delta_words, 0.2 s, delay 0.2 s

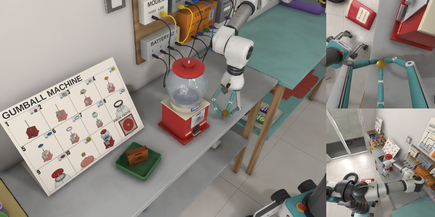R 258 767 813, -1 100 0, -47 0 88, 22, tips 0 -17 198, 16 9 199, -15 9 199. Base. Camera 802, 0 68 74, 100 0 0

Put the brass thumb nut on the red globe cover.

R left 4 up 95 near 2 ccw 12 close 15t500509497i486492495m514493495 B500500500
